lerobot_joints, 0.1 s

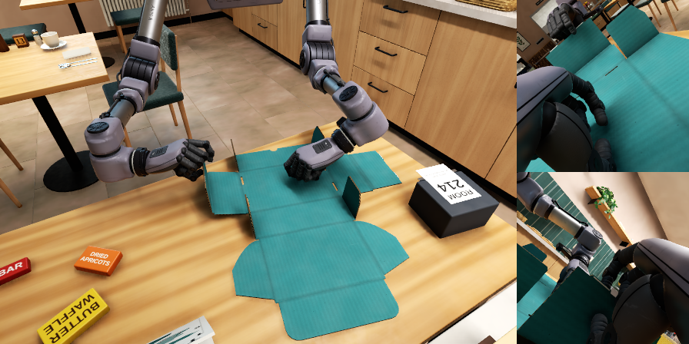R joints 28 22 64 108 -90 -91, 551 -199 81, 18 76 -62, 4 63 78, 14, tips 16 27 108, 23 68 110, 5 44 75, -11 40 66, -27 37 60. L joints 34 -8 65 46 -91 -81, 565 30 6, 2 -29 -96, -1 96 -29, 7, tips 15 -30 106, 22 -61 109, 5 -44 74, -11 -40 66, -27 -38 60. Torso joints 437. Base. Camera 1144 -178 567, -74 13 -66, 20 98 -4
{"right_j1.pos": 27.9, "right_j2.pos": 22.0, "right_j3.pos": 64.4, "right_j4.pos": 107.7, "right_j5.pos": -89.6, "right_j6.pos": -90.9, "right_grip.pos": 14, "right_thumb_x.pos": 16.1, "right_thumb_y.pos": 26.8, "right_thumb_z.pos": 108.3, "right_index_x.pos": 22.8, "right_index_y.pos": 67.9, "right_index_z.pos": 110.0, "right_middle_x.pos": 5.0, "right_middle_y.pos": 43.5, "right_middle_z.pos": 74.6, "right_ring_x.pos": -11.3, "right_ring_y.pos": 39.6, "right_ring_z.pos": 66.5, "right_little_x.pos": -27.0, "right_little_y.pos": 37.2, "right_little_z.pos": 59.6, "left_j1.pos": 34.0, "left_j2.pos": -8.3, "left_j3.pos": 64.7, "left_j4.pos": 46.4, "left_j5.pos": -91.3, "left_j6.pos": -81.0, "left_grip.pos": 7, "left_thumb_x.pos": 15.1, "left_thumb_y.pos": -30.5, "left_thumb_z.pos": 105.6, "left_index_x.pos": 22.1, "left_index_y.pos": -60.5, "left_index_z.pos": 109.4, "left_middle_x.pos": 5.0, "left_middle_y.pos": -43.5, "left_middle_z.pos": 74.1, "left_ring_x.pos": -11.3, "left_ring_y.pos": -40.3, "left_ring_z.pos": 66.0, "left_little_x.pos": -27.0, "left_little_y.pos": -37.5, "left_little_z.pos": 59.7, "t1.pos": 437.5, "forward.pos": 0.0, "left.pos": 0.0, "turn_left.pos": 0.0}

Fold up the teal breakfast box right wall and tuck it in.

{"right_j1.pos": 25.2, "right_j2.pos": 19.9, "right_j3.pos": 76.9, "right_j4.pos": 101.3, "right_j5.pos": -87.2, "right_j6.pos": -82.1, "right_grip.pos": 18, "right_thumb_x.pos": 16.1, "right_thumb_y.pos": 24.0, "right_thumb_z.pos": 109.6, "right_index_x.pos": 22.9, "right_index_y.pos": 67.8, "right_index_z.pos": 109.9, "right_middle_x.pos": 5.0, "right_middle_y.pos": 43.1, "right_middle_z.pos": 73.9, "right_ring_x.pos": -11.4, "right_ring_y.pos": 39.6, "right_ring_z.pos": 66.5, "right_little_x.pos": -27.1, "right_little_y.pos": 37.1, "right_little_z.pos": 59.6, "left_j1.pos": 33.5, "left_j2.pos": -7.4, "left_j3.pos": 62.9, "left_j4.pos": 48.8, "left_j5.pos": -90.5, "left_j6.pos": -82.5, "left_grip.pos": 14, "left_thumb_x.pos": 14.9, "left_thumb_y.pos": -23.7, "left_thumb_z.pos": 107.7, "left_index_x.pos": 21.9, "left_index_y.pos": -60.6, "left_index_z.pos": 109.3, "left_middle_x.pos": 5.0, "left_middle_y.pos": -43.5, "left_middle_z.pos": 74.2, "left_ring_x.pos": -11.4, "left_ring_y.pos": -40.4, "left_ring_z.pos": 66.0, "left_little_x.pos": -27.0, "left_little_y.pos": -37.3, "left_little_z.pos": 59.9, "t1.pos": 436.7, "forward.pos": 0.0, "left.pos": -0.2, "turn_left.pos": 0.0}
